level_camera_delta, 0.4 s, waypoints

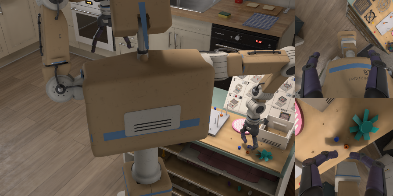R 461 1097 1189, 0 100 -1, 29 -1 -96, 26, tips 0 -22 130, 0 21 131. L -158 589 1236, 0 100 0, 97 0 23, 126, tips 0 75 146, 0 -74 147. Base. Camera 1148, -1 56 83, 100 2 0

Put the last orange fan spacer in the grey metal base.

R506513493501500500501i500501499 L500500501 B500500500
